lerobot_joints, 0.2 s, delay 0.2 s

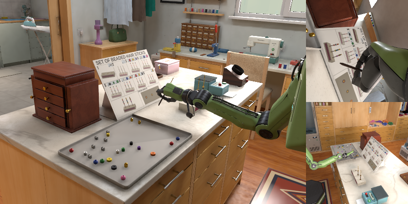R joints 15 30 89 -19 -8, 669 -406 101, 70 -49 -51, 70 36 61, 0, tips 17 37 106, 19 53 108, 6 44 65, -10 42 57. Torso joints 710. Base. Camera 172 731 551, 40 -84 -36, -89 -44 4
{"j1.pos": 15.4, "j2.pos": 30.3, "j3.pos": 88.6, "j4.pos": -19.0, "j5.pos": -7.9, "grip.pos": 0, "thumb_x.pos": 17.4, "thumb_y.pos": 36.6, "thumb_z.pos": 105.6, "index_x.pos": 19.5, "index_y.pos": 53.2, "index_z.pos": 107.6, "middle_x.pos": 6.3, "middle_y.pos": 44.3, "middle_z.pos": 64.7, "ring_x.pos": -9.8, "ring_y.pos": 42.1, "ring_z.pos": 56.8, "t1.pos": 710.2, "forward.pos": 0.0, "left.pos": 0.0, "turn_left.pos": 0.0}

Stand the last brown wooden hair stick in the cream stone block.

{"j1.pos": 8.9, "j2.pos": 42.6, "j3.pos": 88.3, "j4.pos": -12.2, "j5.pos": -13.3, "grip.pos": 1, "thumb_x.pos": 18.3, "thumb_y.pos": 40.0, "thumb_z.pos": 103.9, "index_x.pos": 19.9, "index_y.pos": 49.9, "index_z.pos": 105.9, "middle_x.pos": 6.3, "middle_y.pos": 44.3, "middle_z.pos": 64.6, "ring_x.pos": -9.8, "ring_y.pos": 42.1, "ring_z.pos": 56.7, "t1.pos": 710.2, "forward.pos": 0.0, "left.pos": 0.0, "turn_left.pos": 0.0}
